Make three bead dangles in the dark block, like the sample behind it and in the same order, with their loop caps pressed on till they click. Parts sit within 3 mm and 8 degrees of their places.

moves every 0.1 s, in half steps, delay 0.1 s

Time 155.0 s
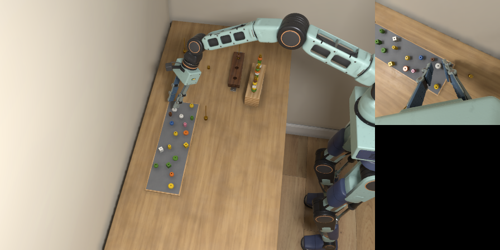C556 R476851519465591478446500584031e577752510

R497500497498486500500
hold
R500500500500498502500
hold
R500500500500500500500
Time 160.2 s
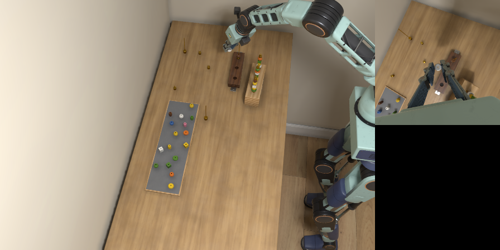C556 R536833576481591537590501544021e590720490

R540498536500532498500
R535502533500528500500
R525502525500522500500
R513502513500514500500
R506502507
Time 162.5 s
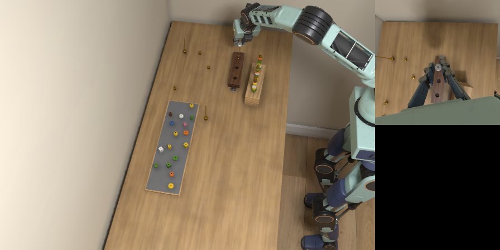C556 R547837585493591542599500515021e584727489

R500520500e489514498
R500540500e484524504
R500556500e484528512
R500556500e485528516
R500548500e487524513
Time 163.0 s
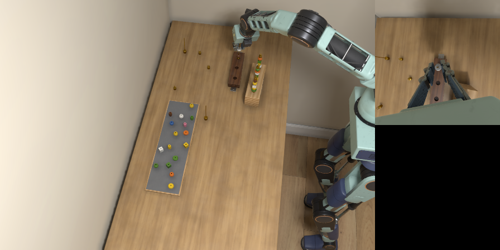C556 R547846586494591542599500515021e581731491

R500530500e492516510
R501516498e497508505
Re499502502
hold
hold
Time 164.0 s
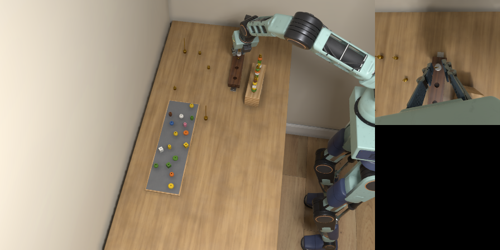C556 R547852585494591542599500515029e579735492

hold
R500478500
R498452500
R497426495500498500500
R490418484500494498500
R477432464500486498500
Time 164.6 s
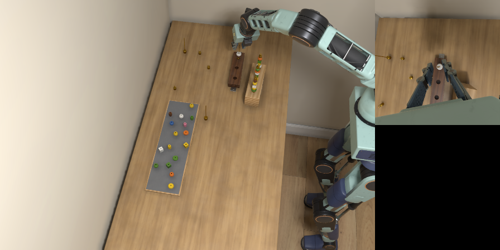C556 R546840585493591542599500516029e582730490

R462458445500478500500
R451490427498470499500
R445508417498466499500
R442514413498464499500
R442516413498464499500
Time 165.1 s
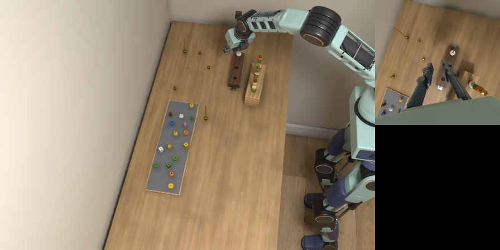C556 R534834567484591538591500540029e587721482

R440516414498462500500
R441516411498462500500
R443516411498464499500
R442516413498464499494
R441516411498462499500
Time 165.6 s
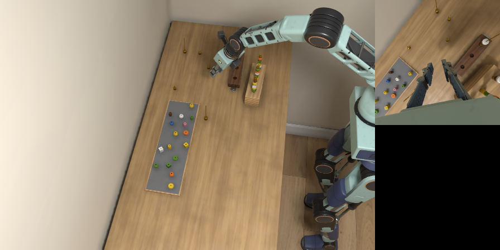C556 R518839543473592529572500569029e589719478

R441516411498462499500
R441516409498464500500
R441516411498464500500
R441516411500462498500
R442514413500462498500
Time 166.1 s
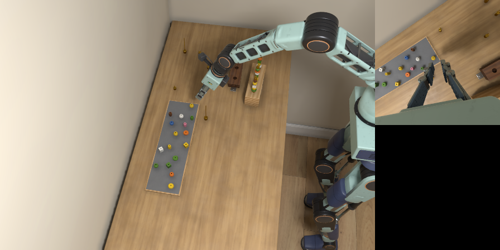C556 R502843519466593517544500590023e586722476

R441516409498462499500e481526490
R444516413498464500500e479530491
R443516411500464500500e478532493
R442516413500464498500e474538496
R442516413500464498500e472544494
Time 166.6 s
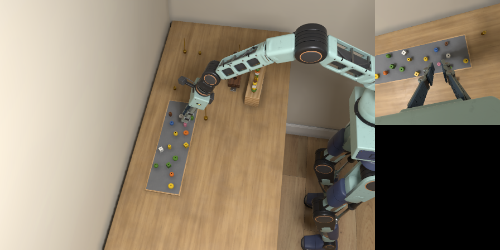C556 R486847495465593504511499599023e581729474

R444516415500464500500e474546494
R450512422498466500500e476546494
R457512432498472500500e476546495
R468508452500480500500
R480504470500488500500
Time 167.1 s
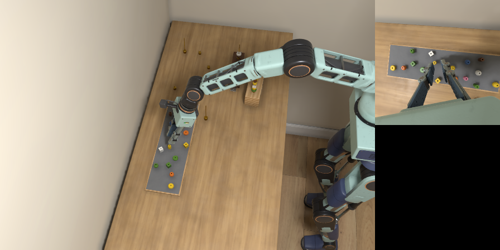C556 R473851475467594494481500598023e574742471

R490502486498494500500
R497502497
hold
hold
R500512502
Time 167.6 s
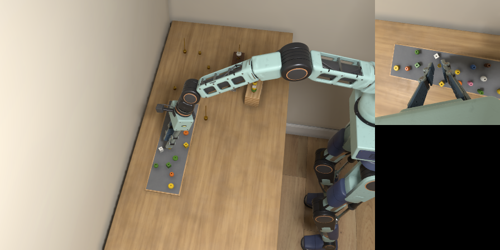C556 R471852472467594492477500597023e572746471

R499526504
R499536502
R498536500
R500530500
R500520502
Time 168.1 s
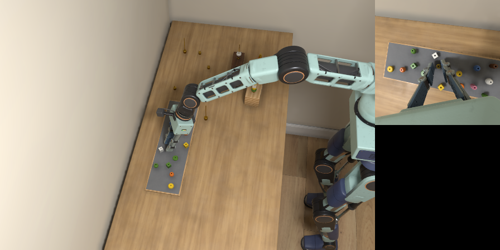C556 R471859472467594492477500597023e571750472

R500510502
hold
hold
hold
R500498500500500500488
hold
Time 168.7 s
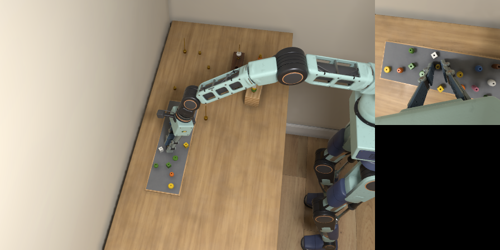C556 R471861472467594492477500597023e570751472

hold
hold
hold
hold
R503480505
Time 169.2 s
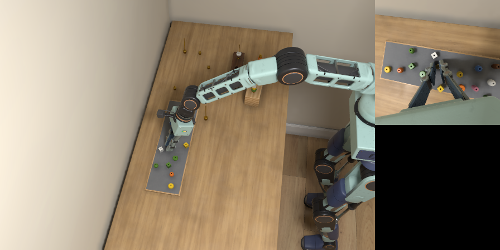C556 R471861472467594492477500597013e570751472

R510458514500504500500
R524450538500508500500
R539456558500514500500
R549466575500518500500
R555472581500520500500
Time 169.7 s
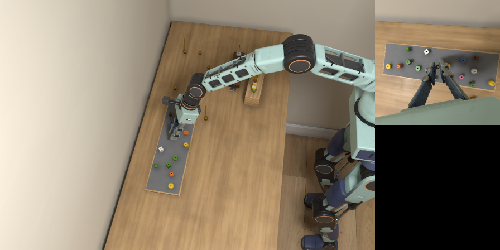C556 R477851482466594494485500599013e574741474

R558478587501522498500
R559478589501522498500
R556478587500520498500
R557478589500520500500
R556480587500522500500
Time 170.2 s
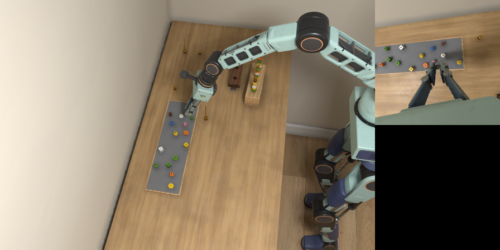C556 R493844505465594501504500600013e583727482

R558480587500522498500
R558484587500520498500e523476519
R558486587501520498500e523480519
R559486589502522500500e524480523
R559486591500522500500
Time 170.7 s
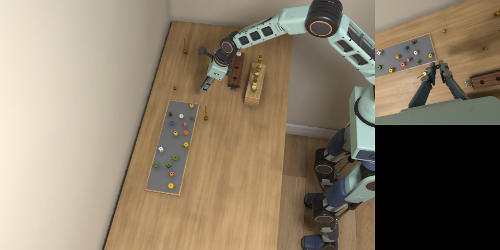C556 R508840529467594508524500597013e591719489

R559488591500522498500
R558488587500522498500
R556486587502522500500
R559486589502520500500
R559488589500520498500
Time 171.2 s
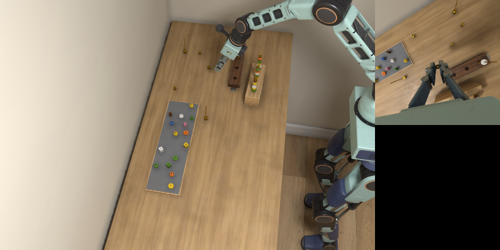C556 R524836553469594515543500590013e597715497

R559488589500522500500
R558488587500522500500
R558488587502522500500
R552492580502518500500
R545496565500516500500
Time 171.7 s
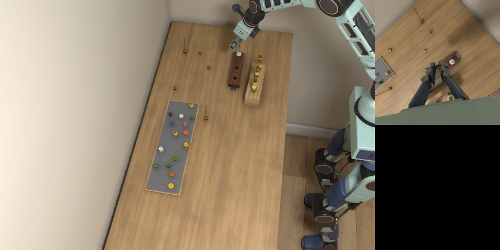C556 R540833576473594521560500580013e602714505

R532500548500512500500
R520502532502508500500
R508502515
hold
hold
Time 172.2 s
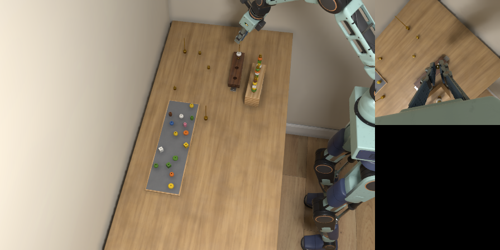C556 R546833586474594523566500575013e603715510

hold
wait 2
R501504498498500500500
R501508498
R501512498
R500512498
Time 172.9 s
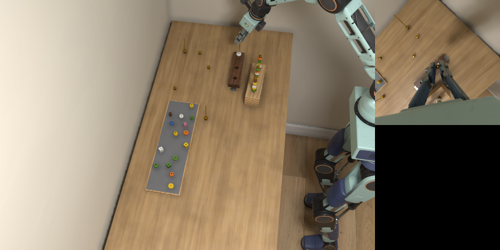C556 R547834585474594523566500575013e603715511

R500510498
R500508498
R500508500
R500510500
R500508500
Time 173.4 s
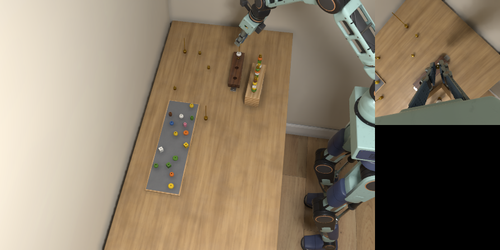C556 R547836585474594522566500575013e603716511

hold
hold
R500518500
R500536500
R500546500
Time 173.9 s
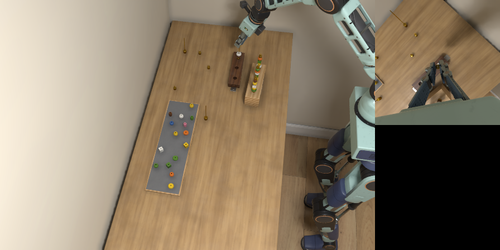C556 R547840585474594522566500575013e602717512

R500548500
R500540500
R500526500
R500512500
hold
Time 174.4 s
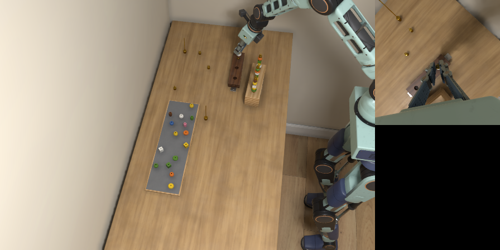C556 R546850585474594522566500575013e600722517

hold
R500500500500500500508
hold
hold
hold
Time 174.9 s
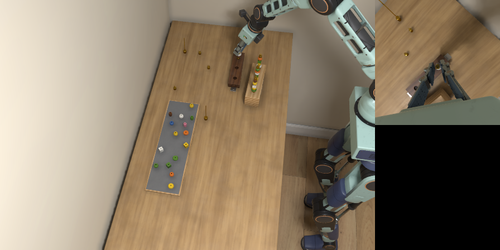C556 R547850585474594522566500575021e600723517

hold
hold
R500476500
R500452498e504478472
R493430489500498500500
R485424473500492500500
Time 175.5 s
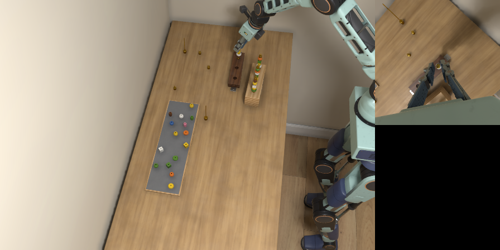C556 R547843585474594522566500575021e601720514

R472440451502486500500
R460464429502480500500
R448488414500474500500
R445500408500472502500
R446504406500472502500
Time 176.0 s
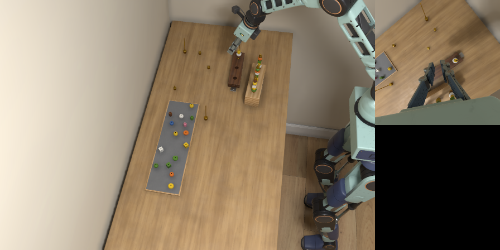C556 R537832568470594518552500585021e603712504

R446504404500472502500
R444504405500472502500
R446504406500472502500
R446504406499472502500
R446504406499472502500
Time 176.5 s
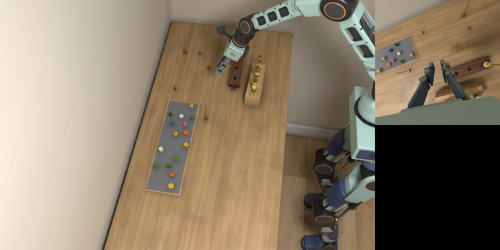C556 R522833542465593511528500596021e602711497

R446504406500472502500
R446506406500472502503
R446506406500472502500
R446508406499472502500
R446514404499472502500
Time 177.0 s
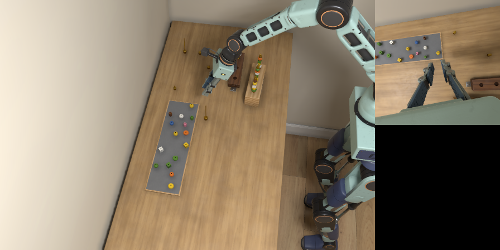C556 R507834517462592501502499600024e597713492

R446520406499472502500e468526477
R449524407500474502500e465530476
R448524406499474502500e465534482
R447524410499474502500
R447526410499472502500
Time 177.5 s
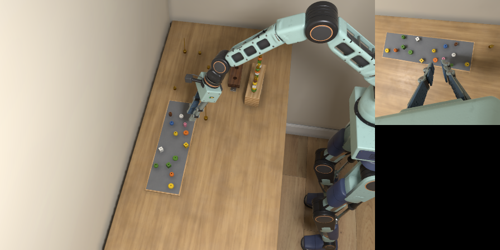C556 R493840492462592491477500597024e589720486

R449526409499472502500
R449524409499474504500
R449524409499474502500
R450526411499474502500
R453524419499476502500
